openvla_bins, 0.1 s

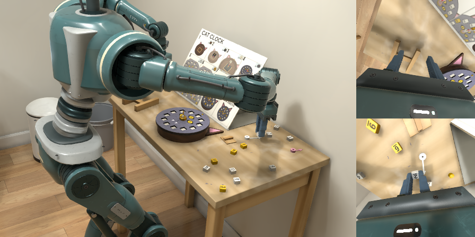R 291 46 1405, -4 88 48, -21 -48 85, 17. L -87 -160 1636, -5 88 47, 83 30 -46, 60. Base. Camera 1519, 4 -88 -47

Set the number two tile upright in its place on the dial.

109 123 129 129 121 124 23 128 128 128 128 128 128 139 128 128 128
